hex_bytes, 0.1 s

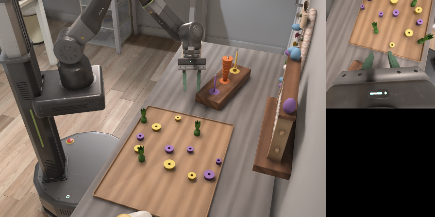R 105 810 1090, 0 82 -57, -100 0 1, 41. Base. Camera 934, -1 64 77, 100 1 0

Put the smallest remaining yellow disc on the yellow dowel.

84D8AE8E57F17FE814A00800800800
